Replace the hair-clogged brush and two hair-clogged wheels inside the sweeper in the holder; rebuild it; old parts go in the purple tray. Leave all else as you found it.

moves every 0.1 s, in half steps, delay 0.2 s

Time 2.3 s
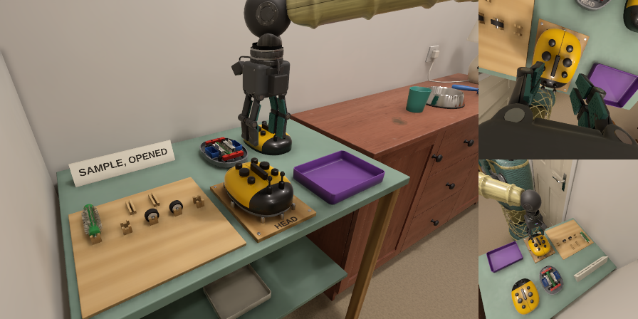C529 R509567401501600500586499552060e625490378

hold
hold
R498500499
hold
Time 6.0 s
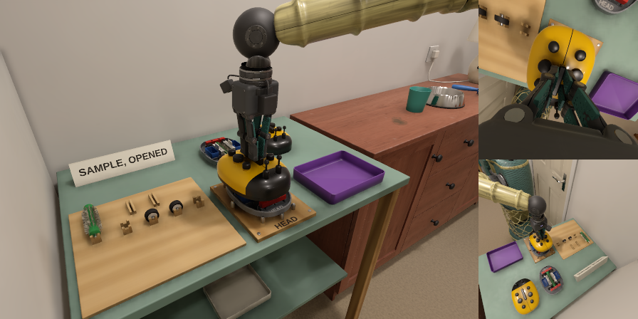C529 R503573394500600500576500565011e620491379

R422504437502440501500e428510504
R419502434502440501500e426510500
R419502434499442502500e424510499
R421504435499442502500e423512496
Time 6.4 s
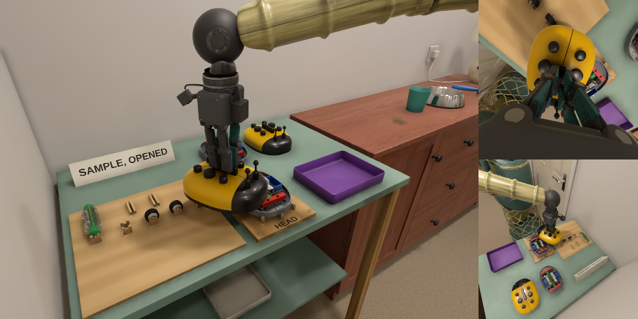C529 R486574381501600501539499592011e604493380

R421504435499440502500e422514494
R420502432500440500500e420516490
R419502434500440500500e418518489
R424506438499440502500e422522489
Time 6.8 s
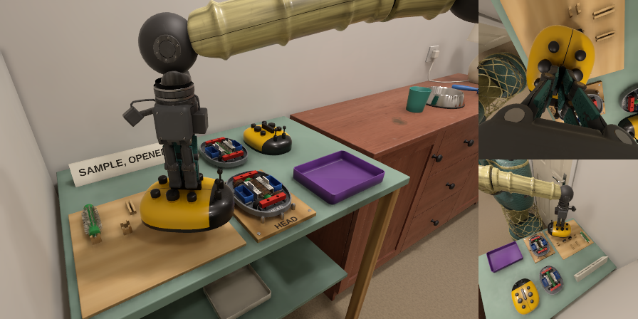C529 R468575366501600500494500600011e586496378

R432512445501444503500e431524489
R443526453501456503500e437526490
R453542460500468500500e447528493
R473554477500484500500e463528501
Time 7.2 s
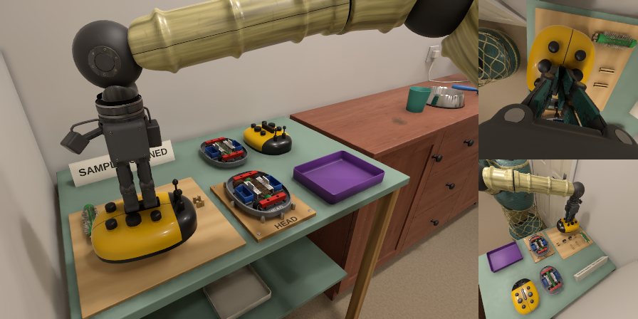C529 R452578354500600500454500589011e569501376

R492558494
R502546501499500502500
R502526501
R500510500
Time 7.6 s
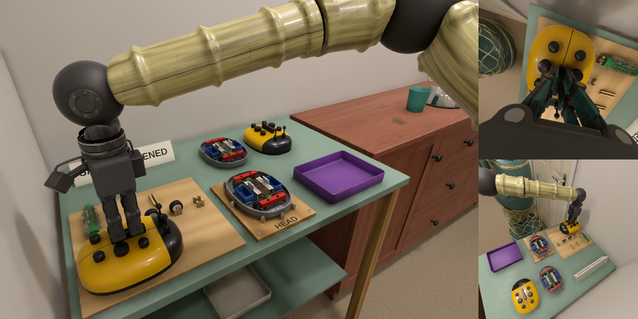C529 R449590351500600500448500585011e564506377

R500504500500500500512
hold
hold
R501500498
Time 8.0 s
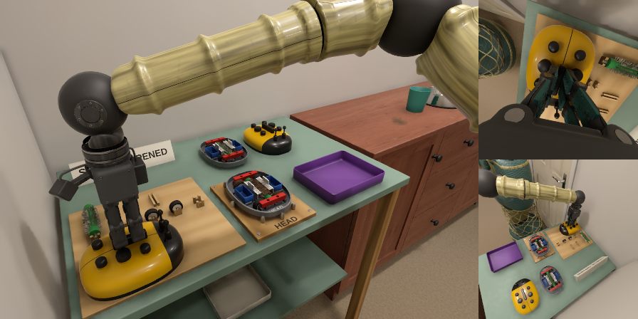C529 R449591351500600500447500585023e564507377

hold
hold
hold
R500480500
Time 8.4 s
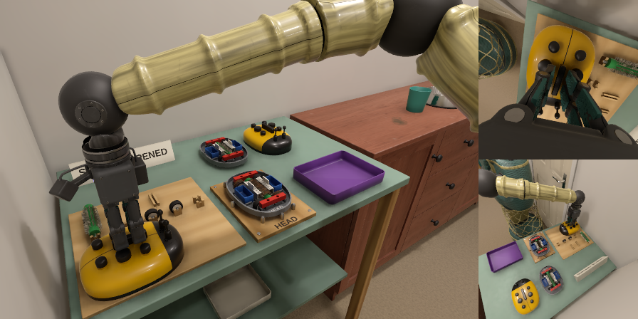C529 R449591351500600500447500585023e564507377

R504458502500502500500e509486496
R518442509500506500500e528478499
R536442521500514500503e546472503
R554458530500534500500e559470508
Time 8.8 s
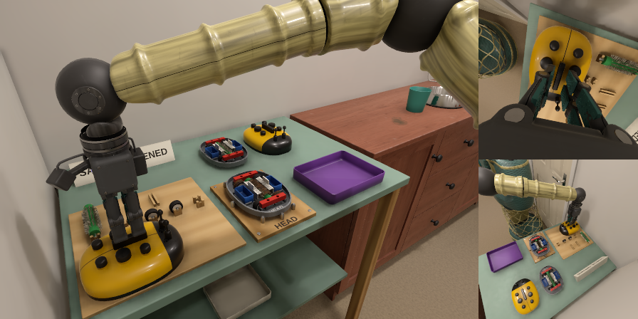C529 R450584352500600500449500586024e567504376

R566478538500552500510e568470508
R576492544500560500500e578474511
R585498548498560499507e586478513
R590500553498560499500e588480509
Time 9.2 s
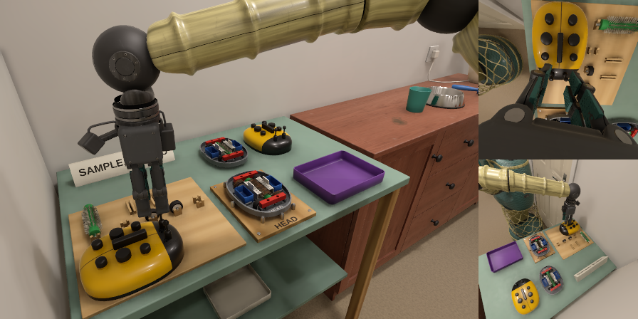C529 R465578360499600500482499598034e583497378

R590500553499562497507e588482507
R591498551499560497500e588484505
R589498550501560498507e587486502
R590500553501562498500e589490498
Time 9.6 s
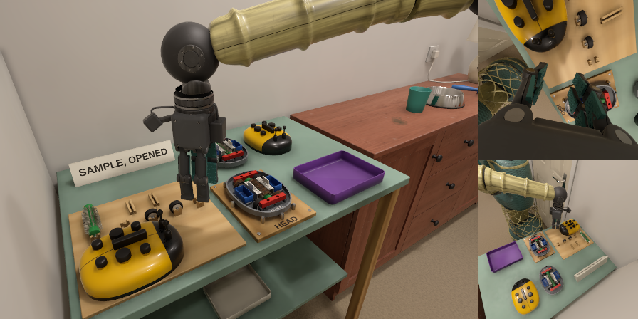C529 R485578371499600500528500596049e603493380

R590500553498560499508e588492496
R588500552498560499500e584494494
R582504547501558498507e575496494
R564520537501546498500e555504497
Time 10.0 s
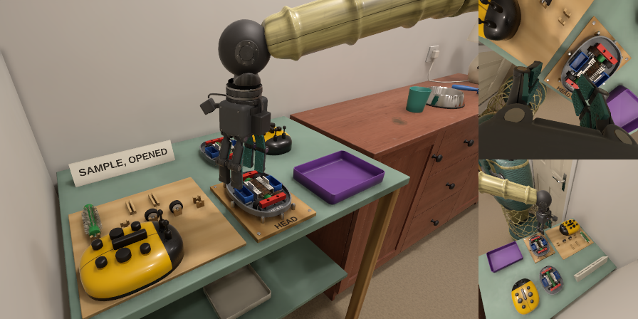C529 R505578383499600499569501572065e623492379

R547534526501530498500e537508503
R524534515501514498503e513508505
R507526504e498506504
R498514499
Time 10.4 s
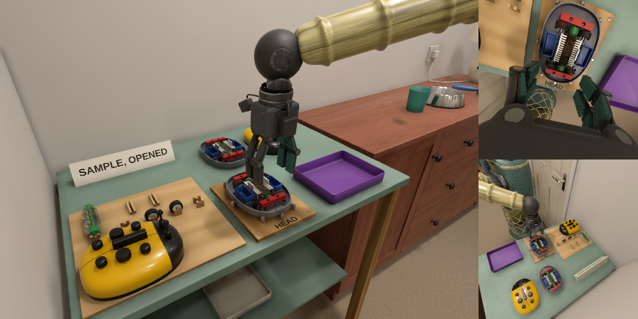C529 R516584389499600500585500553076e632493380

hold
hold
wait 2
R507516490
R514532478
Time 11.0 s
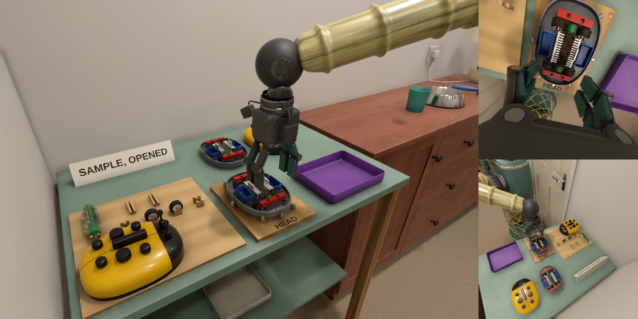C529 R516586389500600500585500553076e632494380

R517542471
R518542473e507512508
R512542481
R504536493
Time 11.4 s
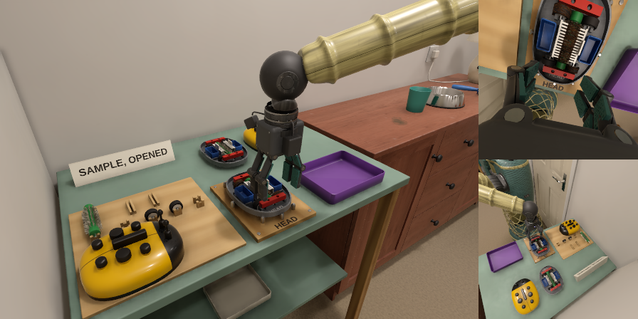C529 R519593384500600500585500553076e633495381

R498520499
hold
hold
R500500500500502500480
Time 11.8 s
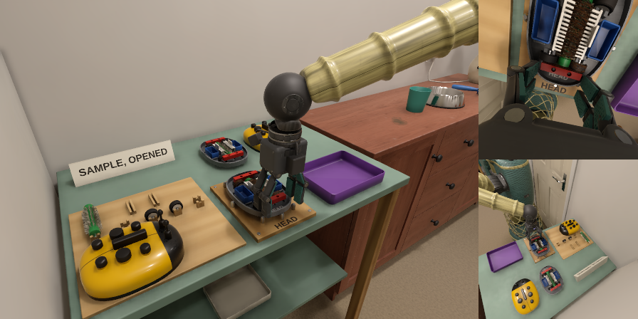C529 R520599383500600500585500553076e632496382

hold
hold
hold
hold
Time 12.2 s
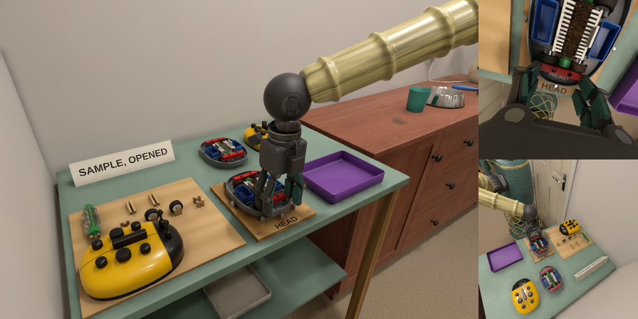C529 R520599383500600500585500552067e632496382

R501496498
R501492498
R503486499
R501486498
R500480500
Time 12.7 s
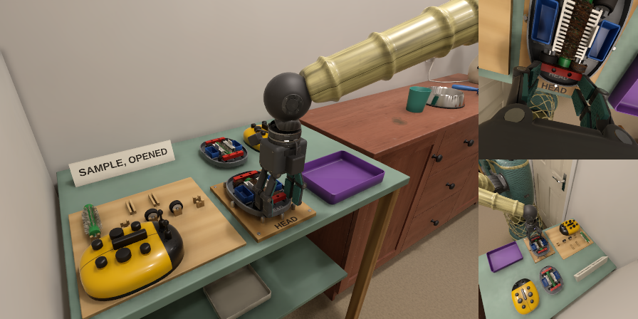C529 R520598383500600500585500552067e633496381

R500474500e506498496
R498482499
R500494500
R500500500
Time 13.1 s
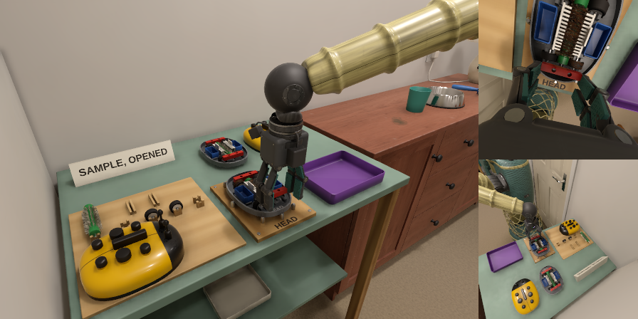C529 R520594383500600500585500552067e634495380

hold
hold
R482488486
R460478473
R439484457e437478490
